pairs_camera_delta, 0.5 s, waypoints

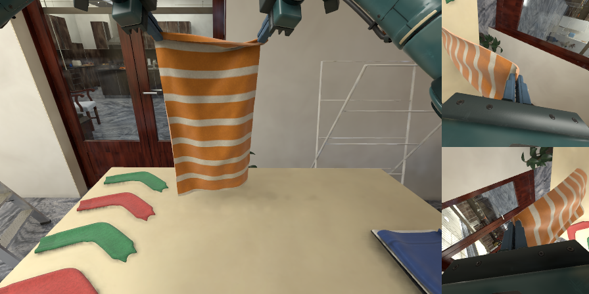R 105 -279 489, -22 15 96, 0 99 -16, 3. L -157 -280 481, 21 13 97, -1 -99 14, 4. Base. Head 0 26. Camera 671, 0 -90 -44

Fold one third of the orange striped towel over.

R: position x=+1 y=+0 z=+0 rotation rx=+0.2 ry=+0.1 rz=+0.0 grip=-1 | L: position x=+1 y=+0 z=+0 rotation rx=+0.2 ry=-0.2 rz=+0.0 grip=-3 | base forward=+0 left=+3 turn_left=+0.0 | head pan=+0.0 tilt=+0.1
